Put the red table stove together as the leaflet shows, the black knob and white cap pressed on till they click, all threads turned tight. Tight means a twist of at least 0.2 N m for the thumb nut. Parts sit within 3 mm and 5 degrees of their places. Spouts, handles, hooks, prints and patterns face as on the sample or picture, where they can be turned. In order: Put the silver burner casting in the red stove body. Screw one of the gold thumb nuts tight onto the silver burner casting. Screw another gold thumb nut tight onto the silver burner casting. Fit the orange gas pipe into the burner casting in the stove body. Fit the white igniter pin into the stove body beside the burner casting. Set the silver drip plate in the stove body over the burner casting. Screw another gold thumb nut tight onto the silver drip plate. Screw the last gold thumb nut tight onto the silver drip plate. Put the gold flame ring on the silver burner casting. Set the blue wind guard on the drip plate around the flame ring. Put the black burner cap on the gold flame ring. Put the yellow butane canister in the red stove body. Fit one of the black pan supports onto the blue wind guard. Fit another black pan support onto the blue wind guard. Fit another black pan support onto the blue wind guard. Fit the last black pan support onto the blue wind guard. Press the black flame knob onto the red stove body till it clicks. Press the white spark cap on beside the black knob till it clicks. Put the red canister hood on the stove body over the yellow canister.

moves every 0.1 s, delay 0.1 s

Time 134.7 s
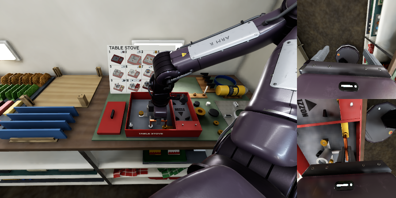C543 R511616333500600500499500400008e575511316 L365598223500600500516500599110e406507163 E464543

R501505500
R501505500
R501505499
R501505499
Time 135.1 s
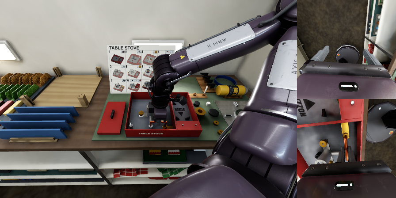C543 R511619333500600500499500400008e574512317 L365598223500600500516500599110e406507163 E464543

R501505500
R501504500
hold
hold
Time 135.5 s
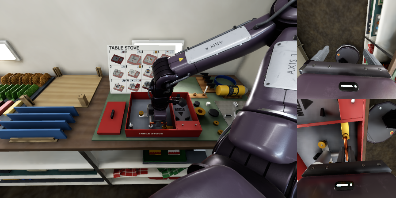C543 R511621333500600500499500400008e574513318 L365598223500600500516500599110e406507163 E464543

R501501499500500500514
hold
hold
hold
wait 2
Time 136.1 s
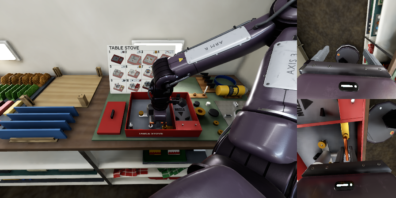C543 R511622333500600501499501400022e573513318 L365598223500600500516500599110e406507163 E464543

R501494500
R501485499
R502477500
R503472501
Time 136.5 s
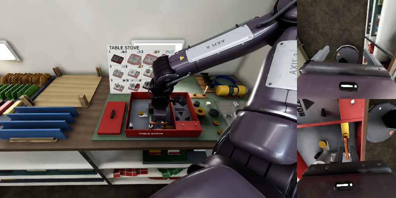C543 R511619333500600500499500400022e575512317 L365598223500600500516500599110e406507163 E464543

R510474507500498500500
R521479516499496500500
R531486524499494500500
R538493529500493500500
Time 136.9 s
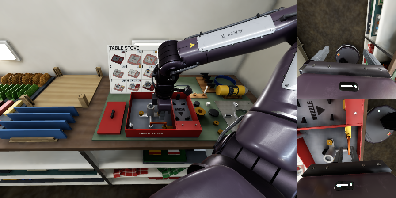C543 R516608337500600500502500400022e581510311 L365598223500600500516500599110e406507163 E464543

R541496532501492500504
R542497532501492500500
R542497532500492499500e505498492
R542496533500492499500e500494495
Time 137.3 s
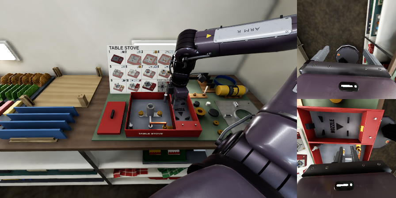C543 R532606350499600500514500401022e590514306 L365598223500600500516500599110e406507163 E464543

R541496533501492499500e498495498
R542497532501492499500e496496500
R542497532500492499500
R541496532501492500500
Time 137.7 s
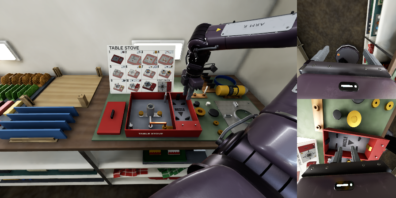C543 R551604365500600500526500403026e589512304 L365598223500600500516500599110e406507163 E464543

R541496532501492500500
R542496532500492499500
R541496532500492499500
R540496532501492500500
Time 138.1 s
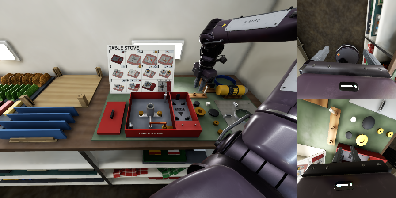C543 R569603380500600499537499407026e585511308 L365598223500600500516500599110e405507163 E464543

R539497530501493500500
R536499527501493500500
R526504520501495500500
R514511510
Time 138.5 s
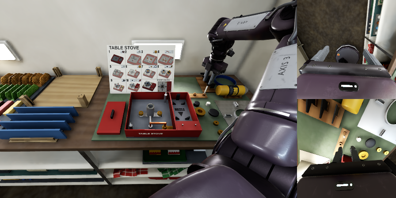C543 R586602393499600499548500412026e577514317 L365598223500600500516500599110e406507163 E464543

R506512503500499500500
hold
hold
hold
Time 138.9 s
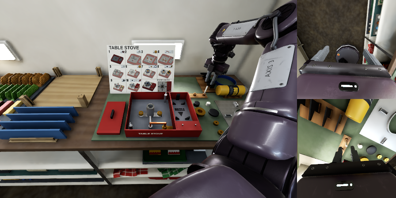C543 R590606396499600499550500413026e576518320 L365598223500600500516500599110e406507162 E464543

hold
hold
R499499497
hold
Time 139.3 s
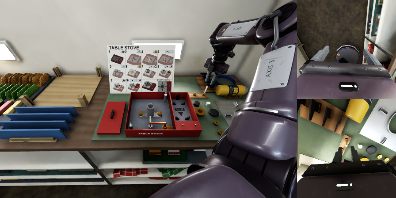C543 R590606396499600499550500413026e576518320 L365598223500600500516500599110e406507163 E464543

hold
hold
R500507499501500499500
R500515499
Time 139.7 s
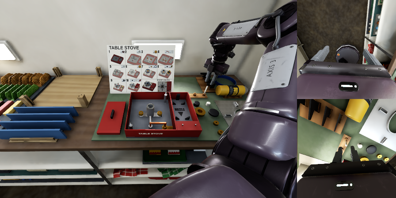C543 R589606396500600500550500413026e576518320 L365598223500600500516500599110e406507163 E464543

R500520499
R500521500
R500519499
R500513499
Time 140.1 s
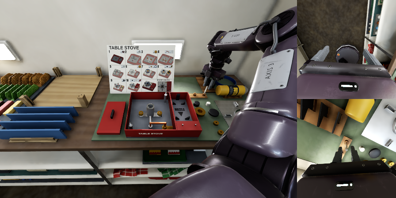C543 R589616396500600500550500413026e578521321 L365598223500600500516500599110e406507163 E464543

R500506498
hold
hold
R500499499
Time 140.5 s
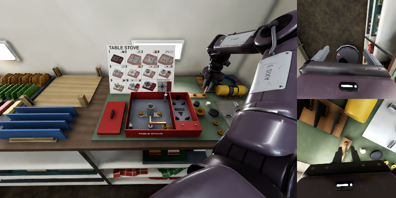C543 R589618396500600500550500413026e579523322 L365598223500600500516500599110e406507163 E464543

R500499499500500500474
hold
hold
hold
hold
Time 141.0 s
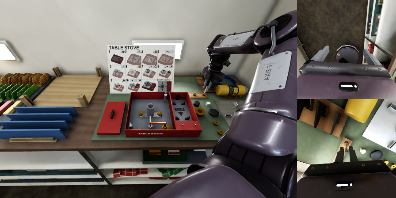C543 R589619396500600500550500413009e579523322 L365598223500600500516500599110e406507163 E464543

hold
hold
hold
R500491499
R500483499
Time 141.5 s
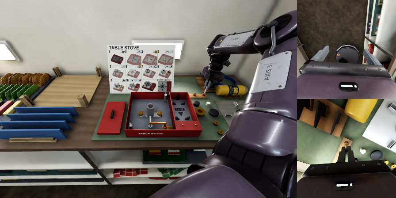C543 R589618396500600500550500413007e579523322 L365598223500600500516500599110e406507163 E464543

R499478498
R499477497
R497477498500499500500
R494478496500498500500
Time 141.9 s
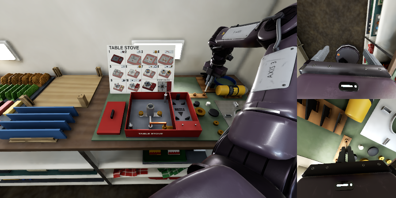C543 R589609396500600500550500413007e578519320 L365598223500600500516500599110e406507163 E464543

R485479493500494500500
R474480489500491500500
R463480484500487500500
R454482481500484500500
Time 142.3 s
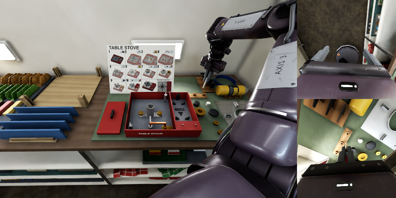C543 R580600393500600500559500419007e576513316 L365598223500600499516501599110e405507163 E464543

R449485479500482500500
R448489479500482501500
R448495480499482501500e500497497
R448499480499482500500e501503503
